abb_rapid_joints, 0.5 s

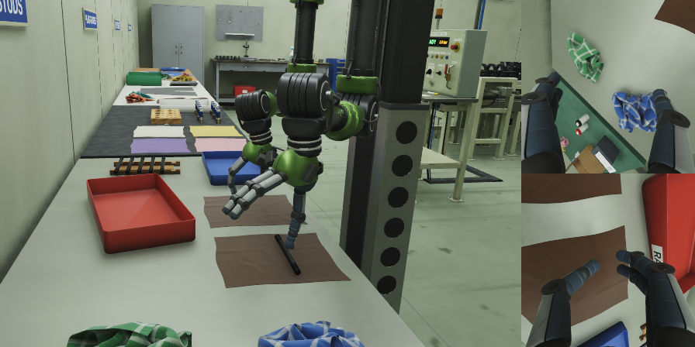R joints -52 -6 101 15 -103 57, 316 57 911, 40 1 -92, 91 -5 40, 24, tips 0 -21 145, 12 20 147, -12 20 147. L joints 52 -6 115 -3 -114 -33, 355 511 1003, 53 20 -82, -77 -28 -57, 126, tips 0 75 145, 12 -74 147, -12 -74 147. Torso joints 785. Base. Camera 523 1224 1316, -21 -94 -29, -98 21 4
T_ROB_R: MoveAbsJ [-52.3,-6.0,101.3,14.7,-103.0,57.1], vmax, fine, tool0;
T_ROB_R: g_MoveTo 23.6;
T_ROB_R: Set_thumb [0.0,-21.0,145.3];
T_ROB_R: Set_index [11.5,19.8,146.6];
T_ROB_R: Set_middle [-11.5,19.6,146.6];
T_ROB_L: MoveAbsJ [51.7,-5.6,114.9,-3.1,-113.6,-32.6], vmax, fine, tool0;
T_ROB_L: g_MoveTo 126.1;
T_ROB_L: Set_thumb [0.0,75.2,145.4];
T_ROB_L: Set_index [11.5,-74.1,146.5];
T_ROB_L: Set_middle [-11.5,-74.1,146.5];
Set_torso [785.0];
Set_base [0.0,0.0,0.0];

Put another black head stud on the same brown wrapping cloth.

T_ROB_R: MoveAbsJ [-33.4,-16.3,111.5,7.8,-101.5,36.1], vmax, fine, tool0;
T_ROB_R: Set_thumb [0.0,-21.6,145.3];
T_ROB_R: Set_index [11.5,19.6,146.5];
T_ROB_R: Set_middle [-11.5,19.1,146.5];
